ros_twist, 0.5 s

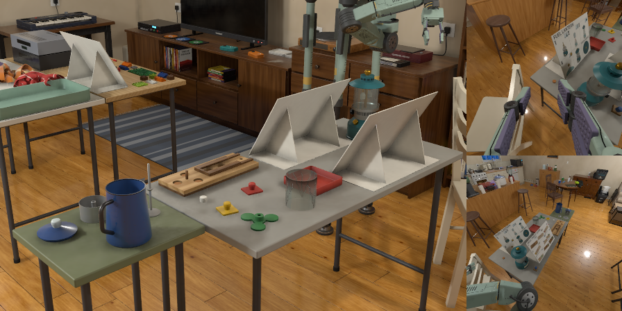R 652 -282 387, 48 -59 -64, -78 -63 0, 46. Base. Camera 1983 -2734 920, -67 65 -37, 70 72 0

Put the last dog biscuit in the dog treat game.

twist: {linear: {x: 0.079, y: -0.107, z: -0.002}, angular: {x: 0.08, y: 0.04, z: -0.07}}
gripper: {position: 0.046}
cmd_vel: {linear: {x: 0.000, y: 0.000}, angular: {z: 0.000}}
